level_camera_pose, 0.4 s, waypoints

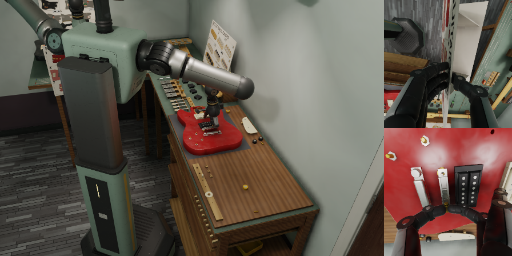R 142 1045 1474, 10 99 5, -27 -2 96, 2, tips 0 -12 128, 23 92 138, 0 7 130, -23 91 139. L -600 720 1793, -3 100 7, -42 -8 91, 0, tips 0 9 144, 23 -6 146, 0 -6 146, -23 -6 145. Base. Camera 1122, 1 59 81, 100 -2 0
R535761618510599505473498596002t500500500i500500500m500500500r500500500 L350680698497600507458492591000t500500500i500500500m500500500r500500500 B500500500

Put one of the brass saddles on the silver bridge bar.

R535763618511599505473498596000t500502499m500496498 Lt500478487i500513493m500513493r500514493
